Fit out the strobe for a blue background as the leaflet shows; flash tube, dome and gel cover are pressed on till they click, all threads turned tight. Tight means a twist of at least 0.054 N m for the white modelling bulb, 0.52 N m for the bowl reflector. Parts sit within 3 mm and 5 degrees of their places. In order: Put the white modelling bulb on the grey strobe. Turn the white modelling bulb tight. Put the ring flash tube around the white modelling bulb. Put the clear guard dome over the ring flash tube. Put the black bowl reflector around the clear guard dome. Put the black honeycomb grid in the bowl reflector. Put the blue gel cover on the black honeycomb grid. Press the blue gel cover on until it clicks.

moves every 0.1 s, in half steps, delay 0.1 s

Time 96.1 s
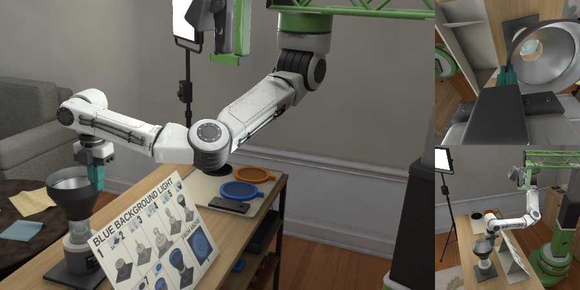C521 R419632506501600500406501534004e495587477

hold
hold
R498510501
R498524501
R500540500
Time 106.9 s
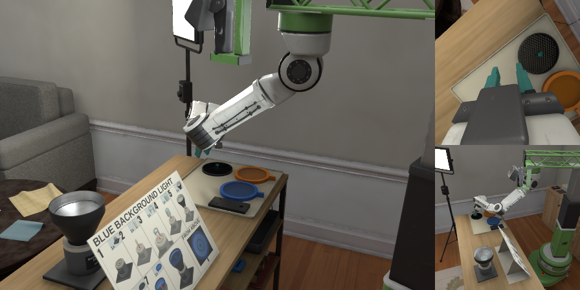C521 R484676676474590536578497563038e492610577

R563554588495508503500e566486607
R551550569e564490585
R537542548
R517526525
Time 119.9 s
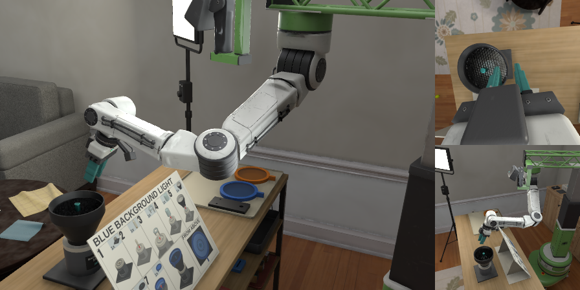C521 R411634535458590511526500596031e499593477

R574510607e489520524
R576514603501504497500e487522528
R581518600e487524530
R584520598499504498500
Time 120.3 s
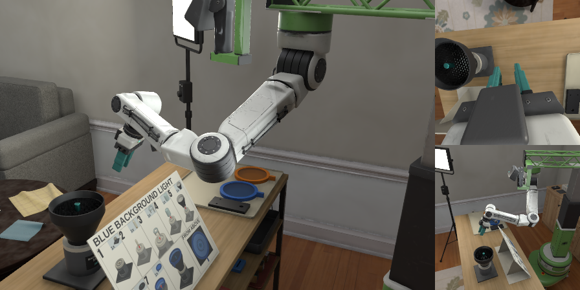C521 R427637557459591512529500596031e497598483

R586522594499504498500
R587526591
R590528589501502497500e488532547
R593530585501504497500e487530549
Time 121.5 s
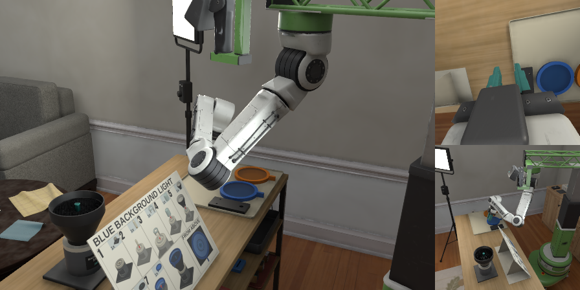C521 R484657605463592514535500594031e495619514

R607546556499502498500
R608548553499504498500
R609550548
R609550545502504499500
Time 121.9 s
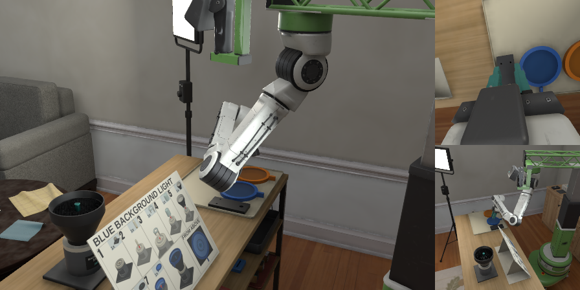C521 R509669618464592514537501593031e503630532

R610552540
R611556537499504498500
R608560532
R600560527
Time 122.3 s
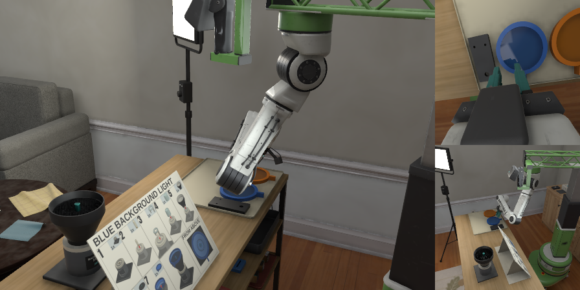C521 R529679625465593514539501592031e512636540

R579552517
R553542511
R525524505
hold
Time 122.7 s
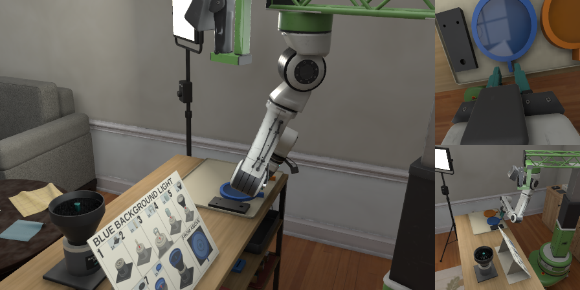C521 R544690629465593514539501592031e524641546

hold
R500500500
hold
R500508500
R499520503500498500500
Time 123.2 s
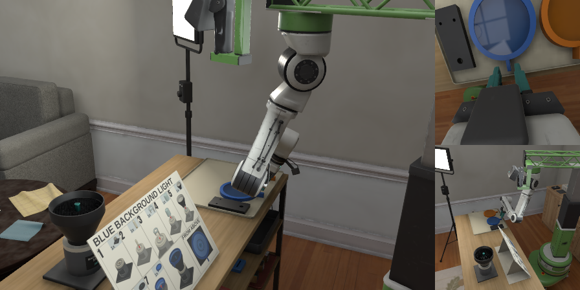C521 R544690629465593514539500592031e524641546

R496532505
R496538505
R494536502
R496528501
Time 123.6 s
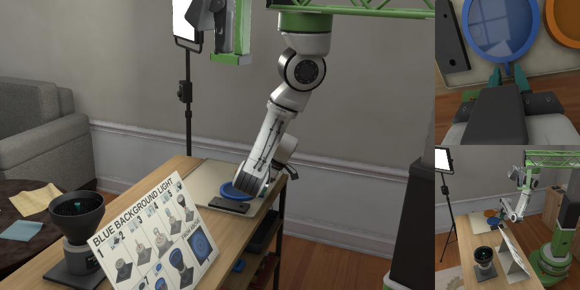C521 R543698630465593514538501592031e526641546

R498518501502500499469
hold
hold
hold
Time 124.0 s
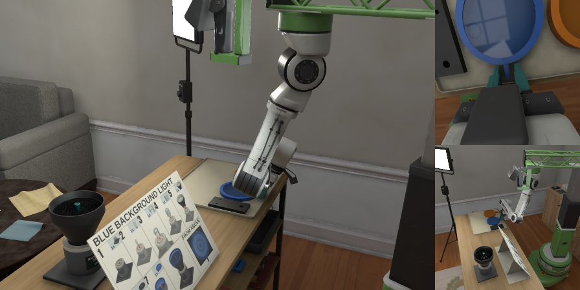C521 R543700630466593514538500592027e526641546

hold
hold
hold
hold
R500494500
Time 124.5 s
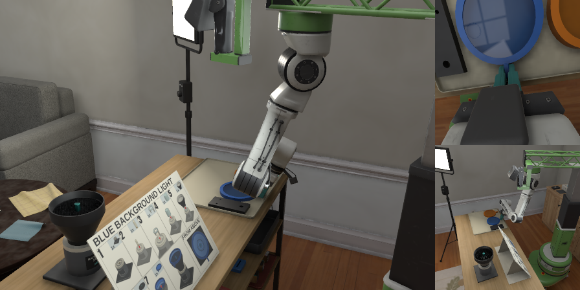C521 R543700630466593514538500592009e525641546

R500486500
R500474500
R500462500
R500456500
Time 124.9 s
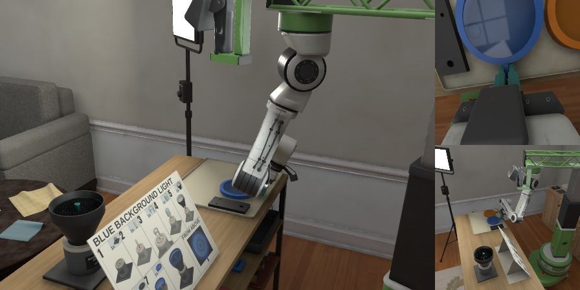C521 R543695630466593515538500592009e525641546

R500456500
R500468500
hold
R500496500
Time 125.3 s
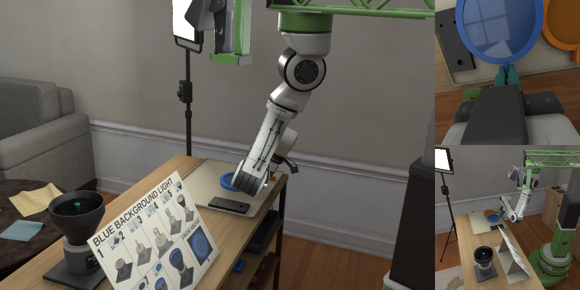C521 R543689630466593514538500592009e525641546

hold
hold
R480476499
R455452497
R428440493
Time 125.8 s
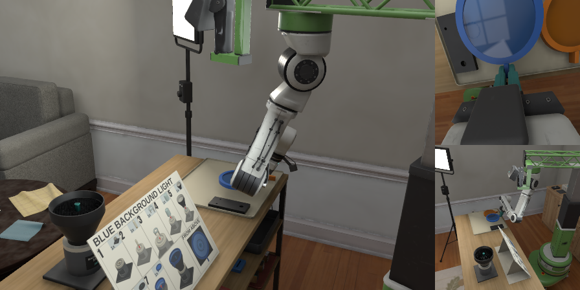C521 R540685630466593515538500592009e524640546

R413442488
R404444485
R400446480499498503500
R400450475
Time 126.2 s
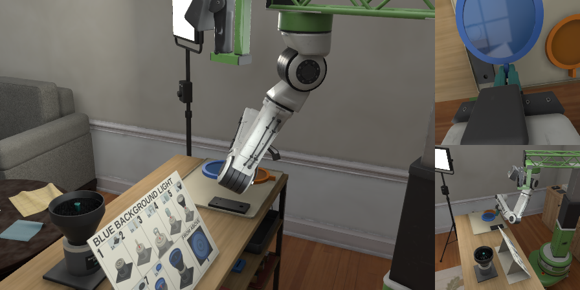C521 R519672626466593514538500592009e511635541

R401454470500498500500
R400454465e452468457
R401456463e455466453
R403458459e461466452
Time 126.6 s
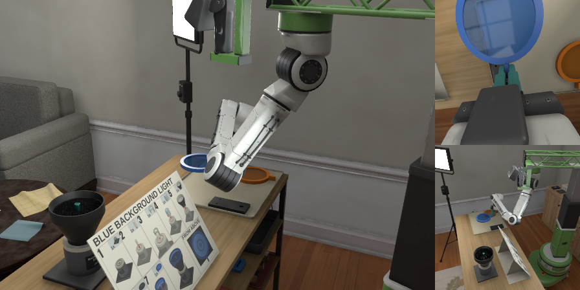C521 R499663620466593514537500593009e502629532

R404458453e468468449
R405458448501498502500e473468446
R407462444e478466445
R411464439
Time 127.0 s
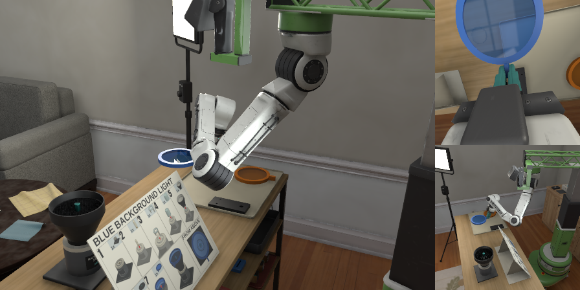C521 R479654609465593514537500593009e496622520

R412464436498498501500
R416466431
R419468429
R422468422e500466435
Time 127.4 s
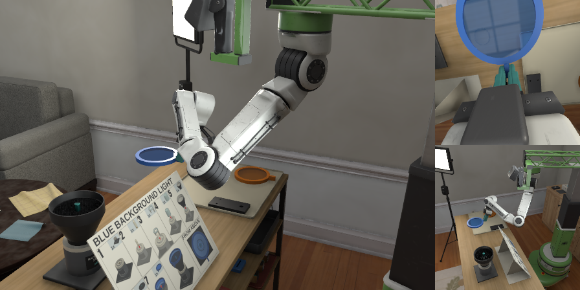C521 R461647595465593513536500593009e494616508

R425470420e503466436
R429472415501498502500e511470437
R434474412e516474441
R438476407500498500500e519474442
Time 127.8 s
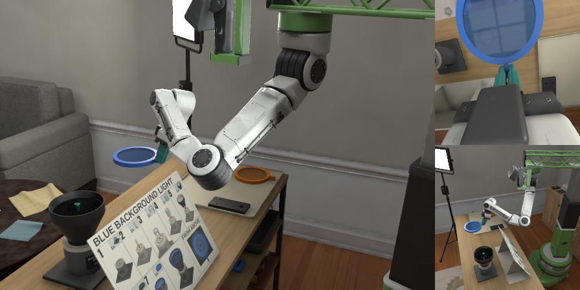C521 R448642580465593513536500593009e495611498

R441478405e521476445
R446480401e527478446
R450482399e531478448
R456486397e533480452
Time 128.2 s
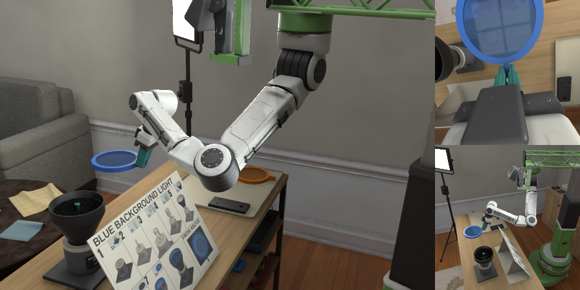C521 R435638557465593513535500594009e501604484

R459488395e534482453
R465490393500498500500e536486457
R470492390e537486461
R475496390e539488462
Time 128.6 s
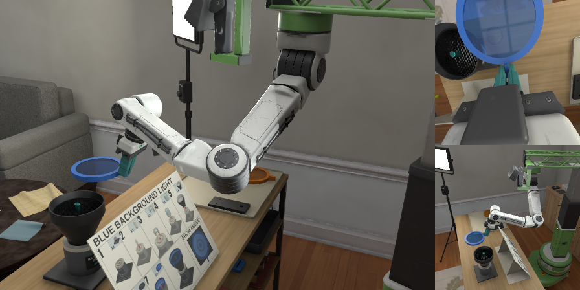C521 R427636535465593513535500594009e509601475

R479498389499498503500e540488466
R485504387
R491508393
R496516414
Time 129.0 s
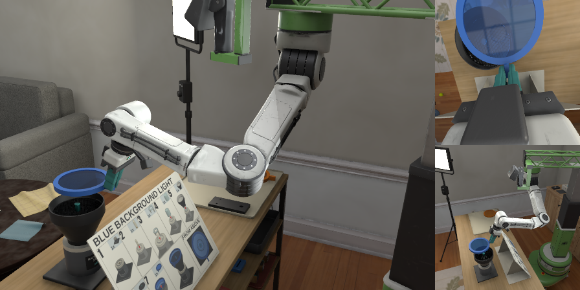C521 R424636514464593513534500594009e515599470

R499518441
R501512468
R501504490
hold
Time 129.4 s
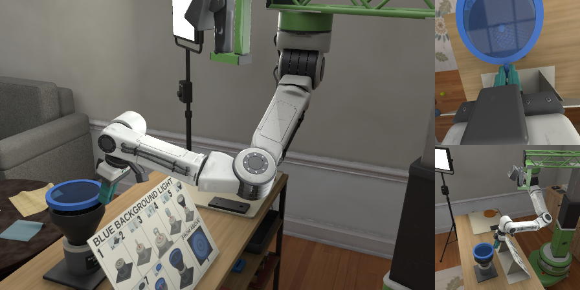C521 R423639503464593513534500594009e520600467

hold
hold
R498500501499500496500
R497504502497500492500
R497508502496500491500
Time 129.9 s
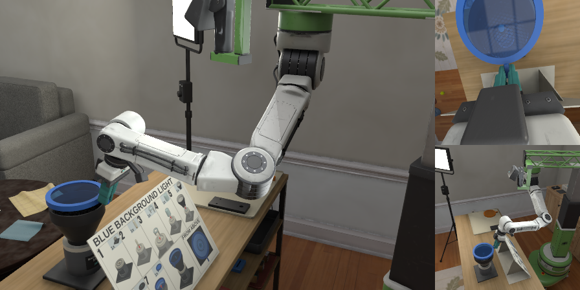C521 R423640504466593512534500594009e520600467

R498508501498500494500
R500508500
R503508501
R503506501500500500500
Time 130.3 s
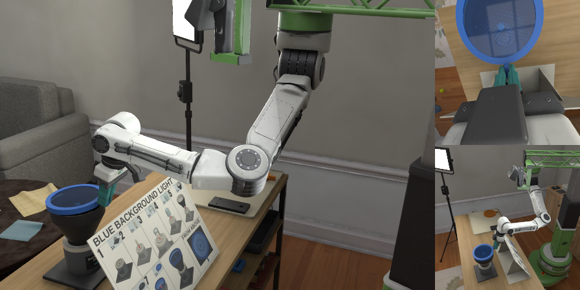C521 R423642504470595511534500594009e517599468

R503504501
R504504502
R504504499
R502504496501500502500
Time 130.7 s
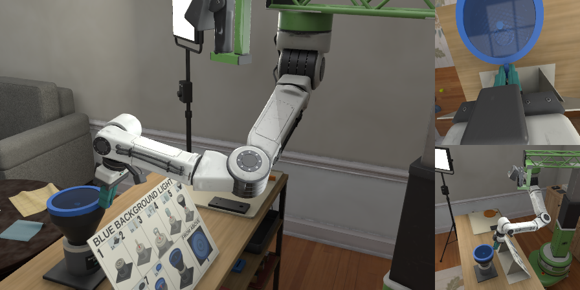C521 R423643504469595511534500594009e518600468

R501502494
R499502496501500502500
R502502499
R501504502499500503500
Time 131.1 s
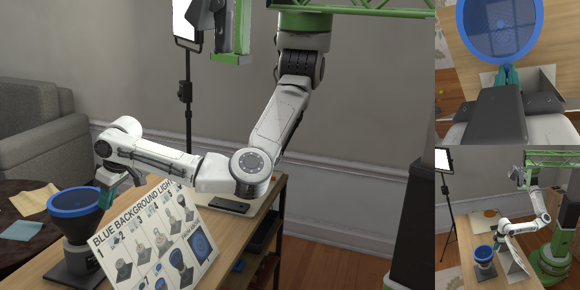C521 R423643503469594512534500594009e519600468

R501506502501500504500
R501506502
R501508502502500503500
R500508500502500503500
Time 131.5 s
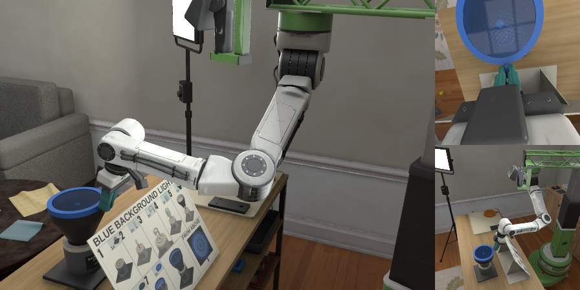C521 R423645503466593512534500594009e520602469

R500508500
R500508500e503500498
R500508500
R502506499
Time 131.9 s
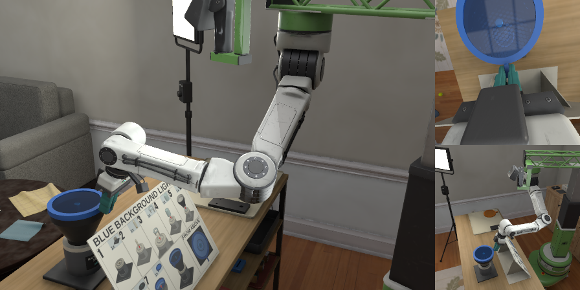C521 R423647504465593513534500594009e521603469

hold
hold
R500498500
hold
R500500500500500500500
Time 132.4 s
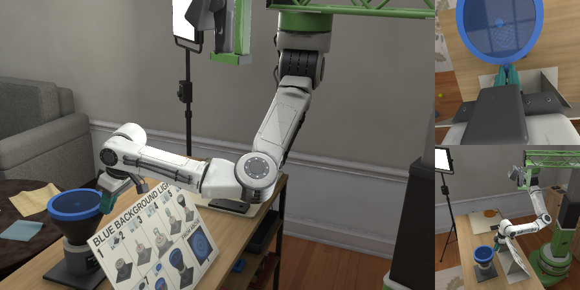C521 R423647503465593513534500594009e521603469

hold
hold
hold
R501500502500500500513
hold
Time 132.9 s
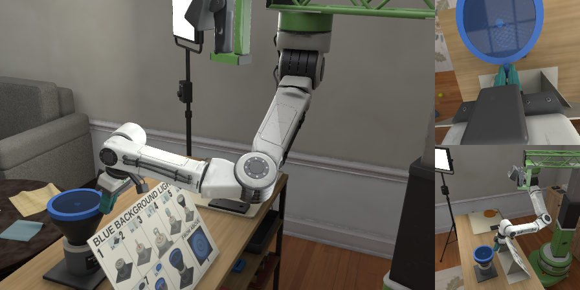C521 R423647503465593513534500594009e522603469

hold
hold
hold
hold
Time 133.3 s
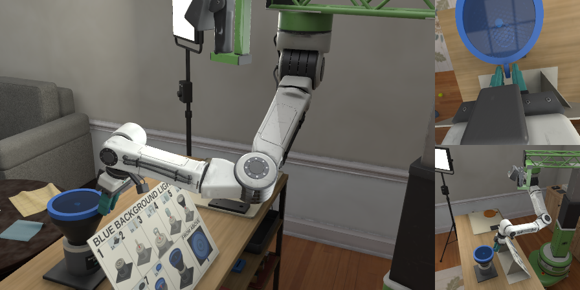C521 R423647504465593513534500594022e522603469

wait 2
R502484499
R500468500500500500540
R496450501500500500540
R491444504500500500540
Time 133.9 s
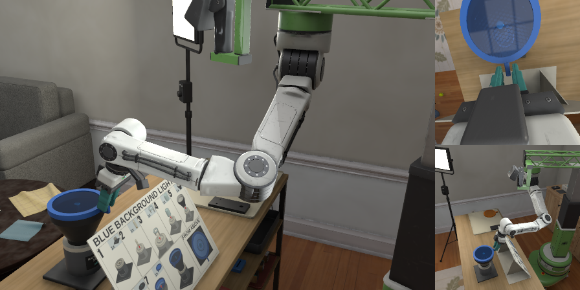C521 R423641504465593513534500594022e520601468

R473452511499500503540
R453466517501500504540
R442484522502500506540
R438496522503500508540e456488520
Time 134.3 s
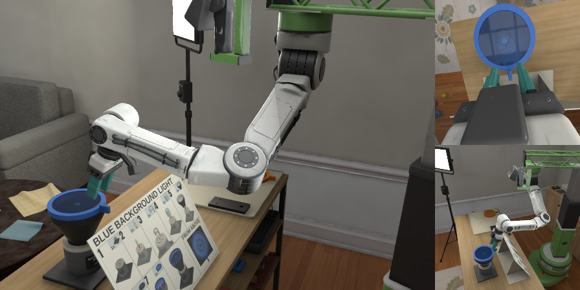C521 R416634506463592513534500594046e515597468

R438508522503500508540e459492522
R440516521503500508534
R447524518502500506500
R456528517502500506500
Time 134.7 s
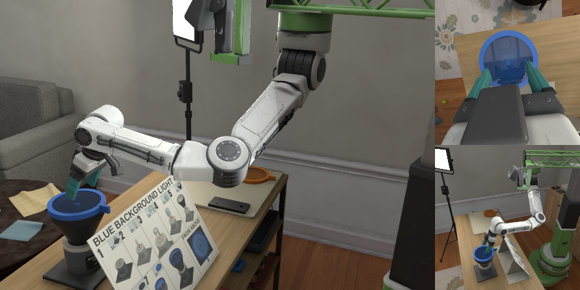C521 R404636511459590515534500594082e506596473

R471526510
R484524506
R494518502
R498514501
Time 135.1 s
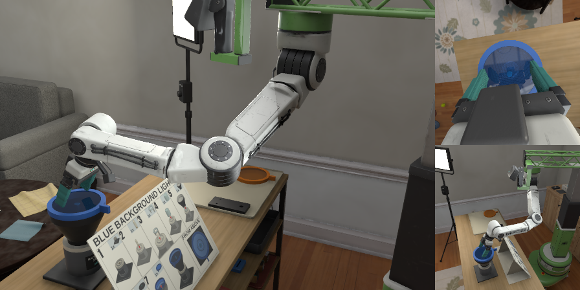C521 R398641512457589516534500594094e502597477

R500512500
R502514499
R500512500
R500516500
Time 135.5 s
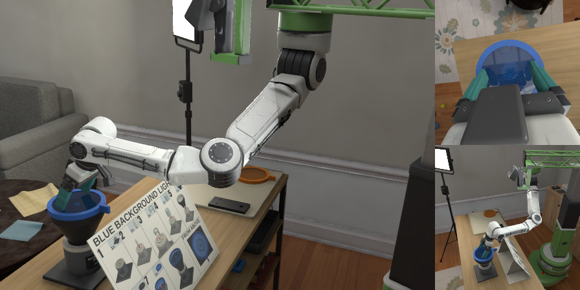C521 R398643513456588516534500594094e502599478

R500520500
R500524500
hold
R501522502
R501514502
R501504502
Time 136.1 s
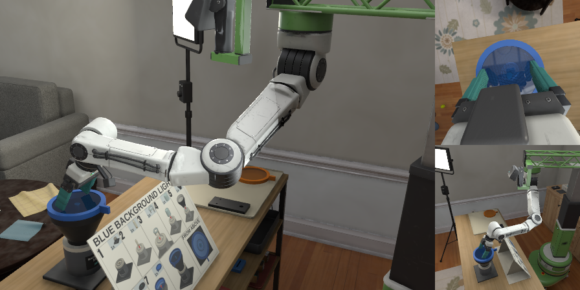C521 R398643512456588516534500594094e502599478

R501494502
R501486502e498488494
R500484500
hold
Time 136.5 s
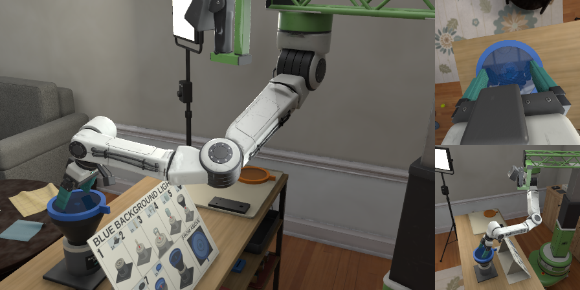C521 R398642513457589516534500594094e502598478

hold
hold
R502478499
R504454499
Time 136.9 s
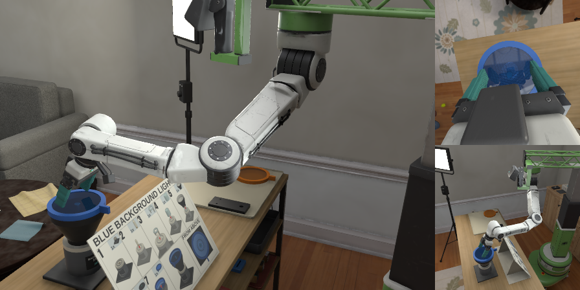C521 R398641513457589516534500594094e502597478

R514436503
R525430505
R539430508e516476473
R546432508e519476471
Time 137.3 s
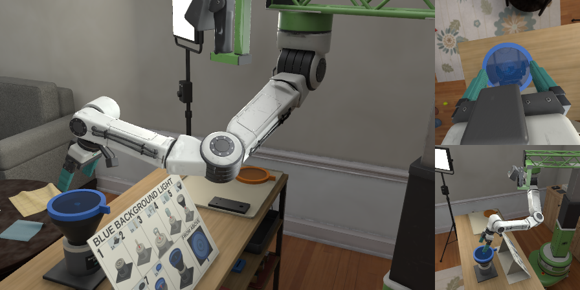C521 R402628513456589516534500594094e502594475

R546434508e518478473
R540436507e513478479
R532444508e508478483
R522458504
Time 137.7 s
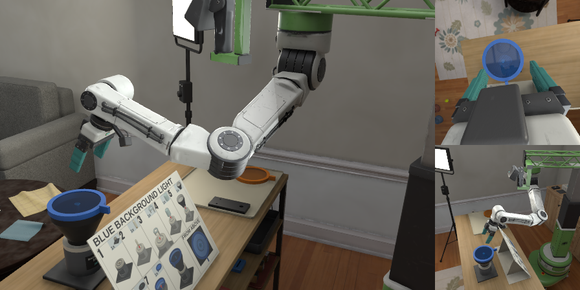C521 R411614515456589516534500594094e506589469

R511476502
hold
hold
hold
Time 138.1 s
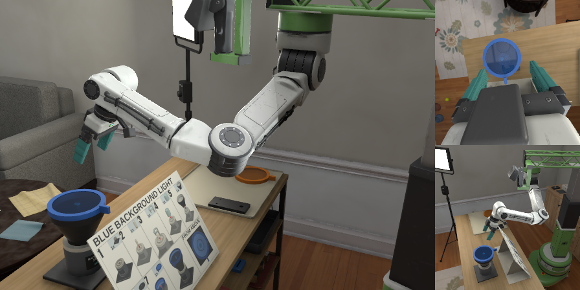C521 R413610515457589516534500594094e506586468

hold
hold
hold
hold
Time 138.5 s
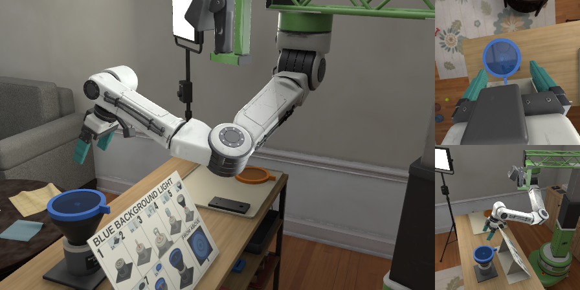C521 R413610515457589516534500594094e506586468

hold
hold
hold
hold
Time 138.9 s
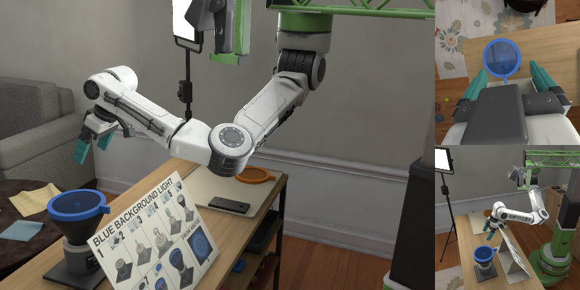C521 R413610515457589516534500594094e506586468

done
